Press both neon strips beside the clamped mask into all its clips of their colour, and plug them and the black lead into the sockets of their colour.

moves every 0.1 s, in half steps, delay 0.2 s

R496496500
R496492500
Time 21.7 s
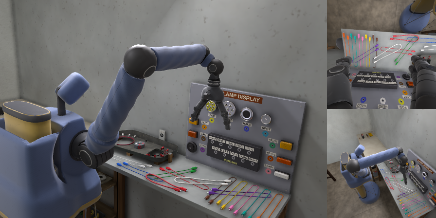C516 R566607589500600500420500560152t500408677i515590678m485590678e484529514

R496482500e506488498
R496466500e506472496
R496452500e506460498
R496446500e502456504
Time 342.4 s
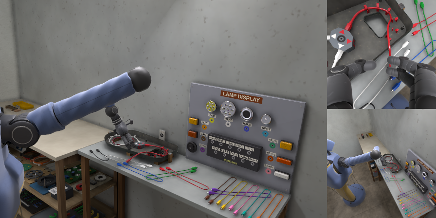C516 R461683674549587501524487404023t500476658i515522660m485522660e476560595

R473530462492498493500e445450562
R482522473494498496500e463470543
R491510483e484490521
R495502492e500502502
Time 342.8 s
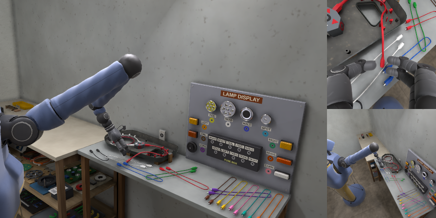C516 R456690665556583496525479406023t500476658i515522660m485522660e463547610

Re506506496
hold
R498496500
hold
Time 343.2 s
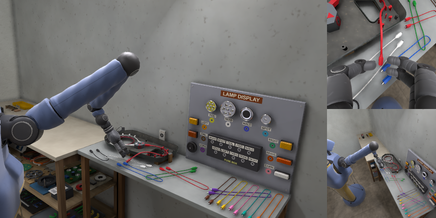C516 R455691664556582496526478406023t500476658i515522660m485522660e461545613

R500498498
R502504496e496500506
R504510496502500498500e485490517
R510516499502500496500e474486528
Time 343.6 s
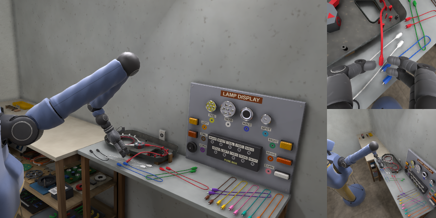C516 R455691664556583496526478406023t500476658i515522660m485522660e461545613

R514524499502500496500e469486536
R516524497502500496500e469488536
R514520497e488500521
R510514497
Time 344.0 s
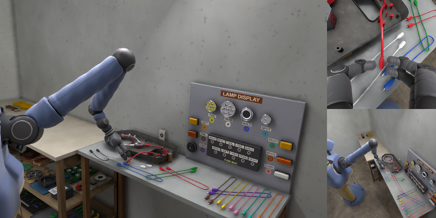C516 R458696664559581497525478406023t500476658i515522660m485522660e454541620

R506508496
R502502496
hold
hold
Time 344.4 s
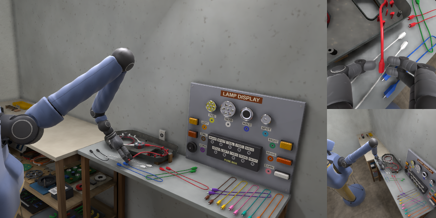C516 R460700664559581497525478406023t500476658i515522660m485522660e453541623

hold
hold
Rt500505500i500495500m500495500
hold
Ri500494500m500495500
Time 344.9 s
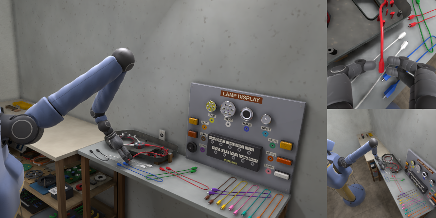C516 R460700664559581497525478406023t500476658i515522660m485522660e453541623

Rt500503501i500494500m500495500
Rt500503500i500494500m500495500
Rt500503500i500494500m500495500
Rt500504500i500494500m500499500
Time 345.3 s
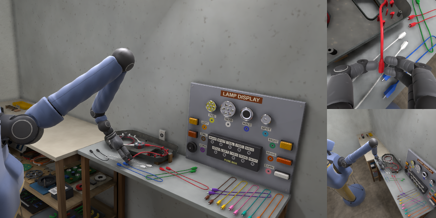C516 R460700664559581497525478406011t500482659i515515661m485516660e453541623

Rt500499500i500494500
Rt500501499i500499499m500498499
Rt500501498
Rt500503498i500499498m500496499
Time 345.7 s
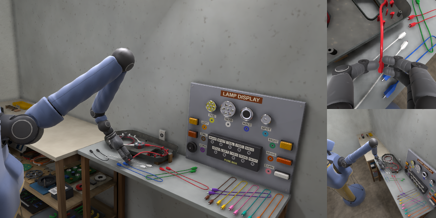C516 R460699664559581497525478406007t500483659i515510661m485514661e453541623

Rt500503499m500497499
Rt500502499
hold
R500500500
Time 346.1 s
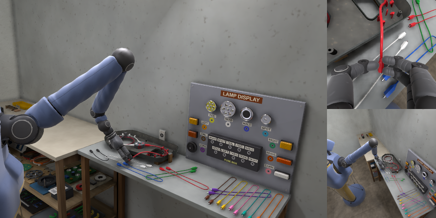C516 R460699664559581497525478406007t500483659i515511661m485513660e453541623

hold
R498498498
hold
hold
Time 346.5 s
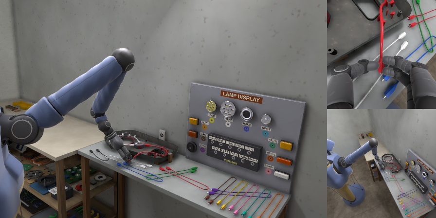C516 R460700664559581497525478406006t500483659i515511660m485513660e453541623

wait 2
R496496498
R494492498
R492488499
R492490499
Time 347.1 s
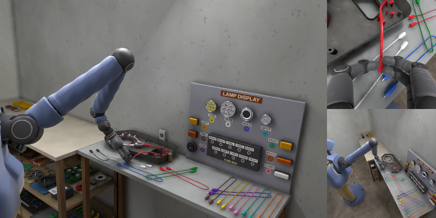C516 R460699664559581497525478406006t500483659i515511660m485513660e453541623

R496494498
hold
hold
hold
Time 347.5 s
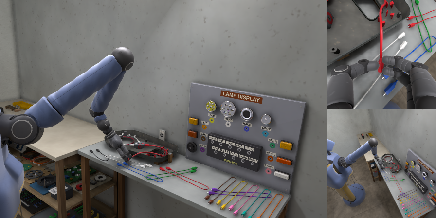C516 R459698664559581497525478406006t500483659i515511660m485513660e452540623

R496492498t500506497i500495497m500495498
R494488498t500512493i500490494m500490495
R492484497t500518489i500485491m500485492
R492480497t500519488
R492482499i500485491m500485492
